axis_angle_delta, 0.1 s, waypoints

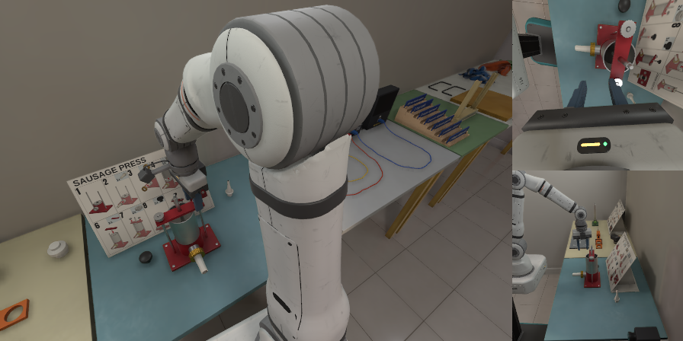R 452 80 279, 1 1 -100, 96 26 2, 41. Base. Camera -3 112 775, 67 -32 -67, -44 -90 0

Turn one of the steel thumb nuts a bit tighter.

position: 5.2 -1.4 -3.6; rotation: -0.50 0.84 -0.21 1.4
base: 0.0 0.0 0.0
